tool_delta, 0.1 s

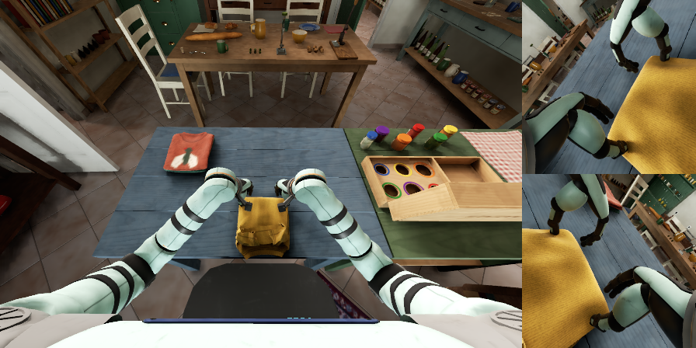R 79 561 277, 0 99 -15, -37 14 92, 40, tips 13 13 105, 17 66 106, 3 65 105. L -51 562 279, 0 99 -15, -38 -14 -91, 40, tips 13 -13 104, 17 -66 105, 3 -65 105. Base. Head 0 50. Camera 1394, 1 83 56, 100 -1 0

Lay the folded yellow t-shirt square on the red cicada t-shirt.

R500501506499500500501t500500500i500500500 L500499506501500500501t500501500i500499500m500500500 B500500500 E500500
